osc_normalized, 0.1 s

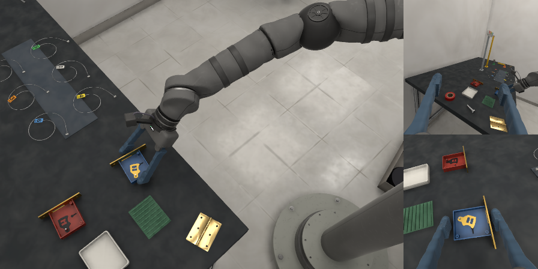R 800 7 23, 49 43 -76, 66 -76 0, 90. L 506 362 273, 97 -24 -7, -24 -97 -1, 124. Camera 582 325 799, 6 -48 -87, -99 -12 0

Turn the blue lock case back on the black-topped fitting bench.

[0.000, 0.000, 0.009, 0.000, 0.000, 0.000, -0.46, 0.000, 0.000, 0.000, 0.000, 0.000, 0.000, -1.00]
